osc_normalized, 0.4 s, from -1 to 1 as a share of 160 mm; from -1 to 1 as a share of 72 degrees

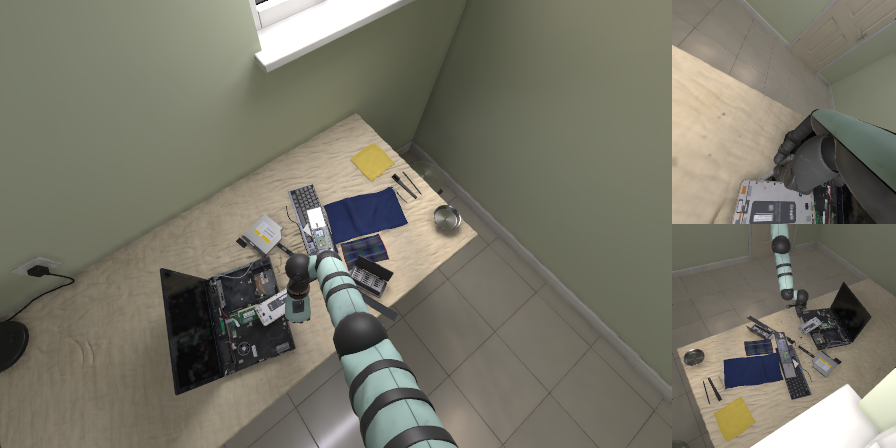R 380 18 859, 25 15 -96, -88 45 -16, 0, tips 15 39 123, 21 53 125, 5 50 123, -12 43 55, -28 40 51. Base. Camera 246 -34 1777, 31 -22 -93, -59 -81 0

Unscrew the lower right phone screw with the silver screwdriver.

[0.015, -0.028, -0.003, -0.042, -0.035, 0.259, 1.00, 0.000, 0.000, 0.000, 0.000, 0.000, 0.000, 0.000, 0.000, 0.000, 0.000, 0.000, 0.000, 0.000, 0.000, 0.000, 0.000, 0.000, 0.000]
